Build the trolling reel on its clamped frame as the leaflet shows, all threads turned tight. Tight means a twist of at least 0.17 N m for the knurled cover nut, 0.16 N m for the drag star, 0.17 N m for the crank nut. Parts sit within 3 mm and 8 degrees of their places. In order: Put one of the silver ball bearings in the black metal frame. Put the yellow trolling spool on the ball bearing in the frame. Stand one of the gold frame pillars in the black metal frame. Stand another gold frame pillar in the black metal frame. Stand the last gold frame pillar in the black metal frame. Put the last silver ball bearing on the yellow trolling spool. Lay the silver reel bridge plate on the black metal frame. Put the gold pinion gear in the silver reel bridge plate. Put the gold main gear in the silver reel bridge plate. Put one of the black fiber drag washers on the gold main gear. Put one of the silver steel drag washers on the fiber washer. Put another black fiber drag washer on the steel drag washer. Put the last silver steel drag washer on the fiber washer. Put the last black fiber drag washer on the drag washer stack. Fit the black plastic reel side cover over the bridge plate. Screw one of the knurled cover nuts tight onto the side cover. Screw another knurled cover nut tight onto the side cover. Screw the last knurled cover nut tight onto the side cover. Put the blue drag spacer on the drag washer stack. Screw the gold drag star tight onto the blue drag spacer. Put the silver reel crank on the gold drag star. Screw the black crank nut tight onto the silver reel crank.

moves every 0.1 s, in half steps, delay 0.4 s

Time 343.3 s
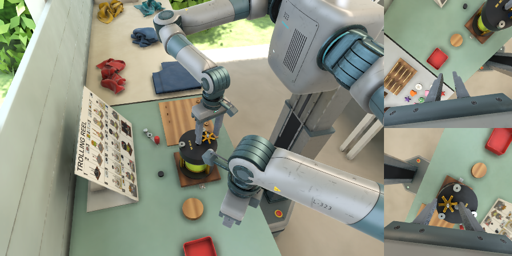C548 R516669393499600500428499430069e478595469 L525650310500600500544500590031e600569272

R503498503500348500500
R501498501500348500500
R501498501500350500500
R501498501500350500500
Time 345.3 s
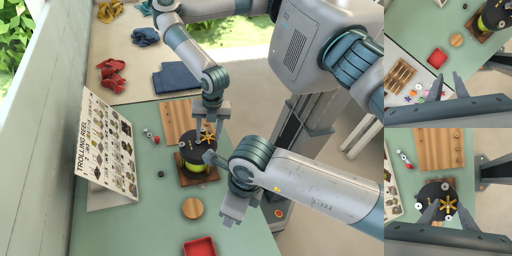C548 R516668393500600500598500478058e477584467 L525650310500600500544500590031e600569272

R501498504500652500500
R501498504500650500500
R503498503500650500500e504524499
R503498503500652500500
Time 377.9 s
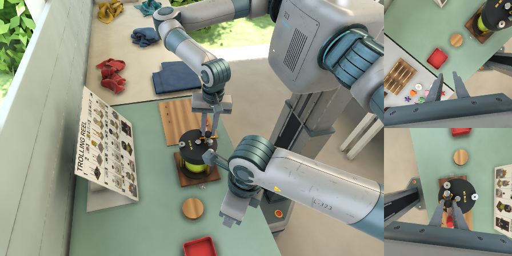C548 R516662393500600500403500526024e478595469 L525650310500600500544500590031e599569272

R501498501499360501500
R501498501499352501500
R501498501500350500500
R503498503500350500500
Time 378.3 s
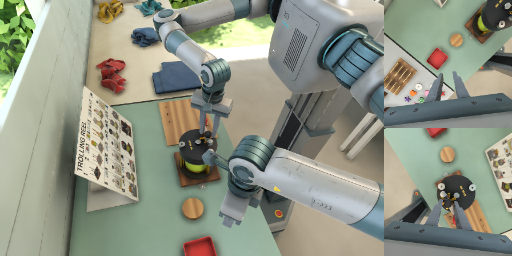C548 R516662393500600500403500523031e478595469 L525650310500600500544500590031e599569272

R501498504500356500500
R501498504500426500500
R501498504500518500487
R503498503500594500500
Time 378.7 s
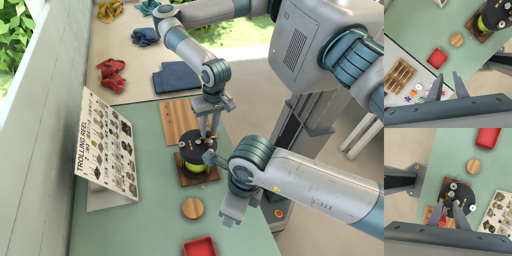C548 R516662393500600500418500443031e477590469 L525650310500600500544500590031e599569272

R501498501500632500500
R501498501500646500500
R501500501500650500500
R501498501500650500500
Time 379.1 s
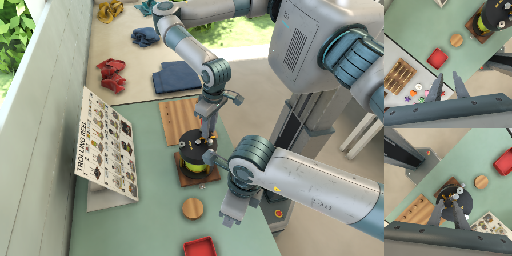C548 R516662393500600500426500433024e477590469 L525650310500600500544500590031e599569272

R501498501499650501500
R501498501499608501500
R501498501499520501500
R501498501500434500510
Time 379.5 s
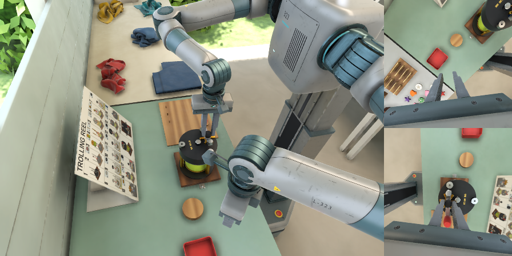C548 R516662393500600501400500509024e478594469 L525650311500600500544500590031e599569272

R501498501500380500507
R501498501500358500500
R503500503500352500500
R501498504500350500500
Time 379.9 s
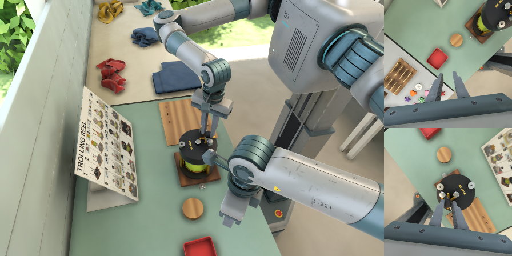C548 R516662393500600500407500537024e478596469 L525650311500600500544500590031e599569272

R501498504499350499500
R501498504499364499500
R501498501500444500500
R501498501500534500487e501502496
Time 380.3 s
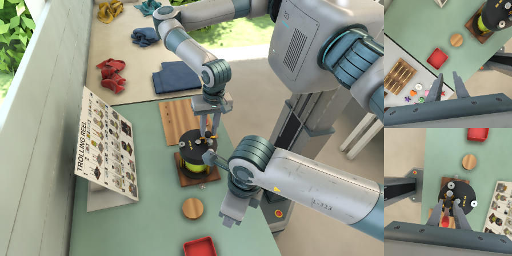C548 R516662393500600500409500458031e478592468 L525650310500600500544500590031e599569272

R501498501500604500500
R501498501500636500500
R501498501500648500500
R501498501500650500500
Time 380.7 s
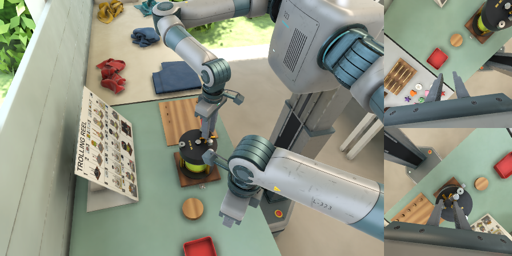C548 R516662393500600500435500424024e477589468 L525650311500600500544500590031e599569272

R501498501499650501500
R501498501499650501500
R501498501499592501500
R501498501500502500500
